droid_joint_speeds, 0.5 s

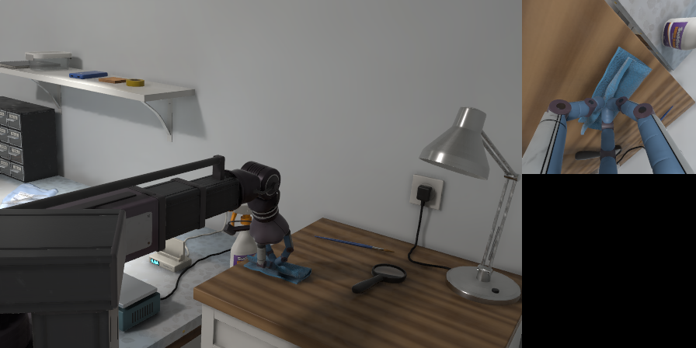R joints 48 83 83 3 -66 -7, 529 -516 186, 30 -27 -92, 69 -60 40, 2, tips 0 -16 143, 5 1 144, -6 1 144. Torso joints 681. Camera -635 -247 757, 94 -18 -29, -17 -98 6

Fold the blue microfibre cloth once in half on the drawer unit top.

[0.00, -0.012, -0.012, 0.00, 0.01, 0.01, 0.70, 0.000, -0.016, 0.006, 0.027, 0.016, 0.008, -0.027, 0.017, 0.008, 0.000]
